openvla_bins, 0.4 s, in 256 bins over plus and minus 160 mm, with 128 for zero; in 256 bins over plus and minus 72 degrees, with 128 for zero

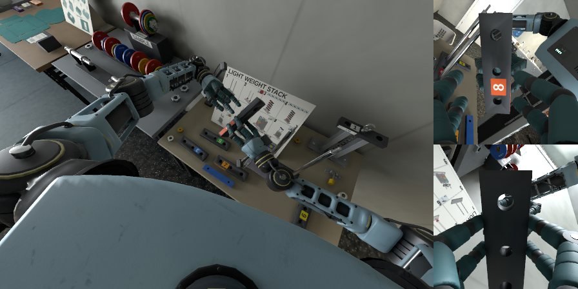R 75 -71 507, -48 -78 39, -62 -1 -78, 43, tips 19 -29 130, 19 30 131, -19 28 131, -19 -28 131. L 36 -140 512, 53 78 -33, -58 5 -81, 58, tips 19 17 131, 19 -57 131, -19 -57 131, -19 17 131. Base. Camera 712, 0 -44 -90

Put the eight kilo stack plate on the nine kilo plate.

128 128 128 128 128 128 64 128 128 128 128 128 128 128 128 128 128 128 128 132 134 125 128 128 128 132 128 128 128 128 128 128 128 128 128 128 128 128 128 128 128
